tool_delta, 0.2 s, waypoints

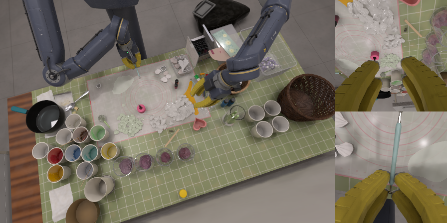R -200 831 515, 10 99 -13, -93 4 -36, 4. L 102 673 251, -46 88 -10, 22 0 -98, 31. Camera 931, -3 96 29, 100 3 0

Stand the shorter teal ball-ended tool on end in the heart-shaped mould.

R551485486504512496496 L500500500500500500499
